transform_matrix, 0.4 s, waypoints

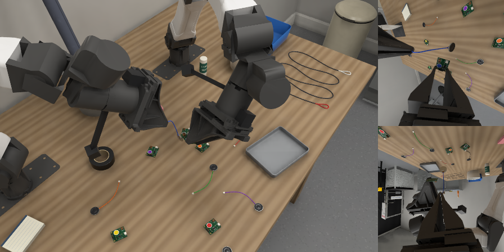R 312 -59 186, 36 76 -54, -93 34 -15, 3. L 367 -25 145, -7 -62 -78, 28 74 -61, 24. Camera 634 -379 692, -41 52 -75, 79 62 0
right matrix: -0.069 -0.930 0.362 0.312 -0.560 0.336 0.757 -0.059 -0.825 -0.151 -0.544 0.186; gripper: 0.003
left matrix: -0.956 0.284 -0.072 0.367 0.266 0.739 -0.619 -0.025 -0.122 -0.611 -0.782 0.145; gripper: 0.024

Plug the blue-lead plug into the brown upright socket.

right matrix: -0.133 -0.924 0.359 0.318 -0.429 0.381 0.819 -0.032 -0.894 -0.045 -0.447 0.185; gripper: 0.000
left matrix: -0.956 0.285 -0.072 0.367 0.267 0.739 -0.619 -0.025 -0.123 -0.611 -0.782 0.144; gripper: 0.014
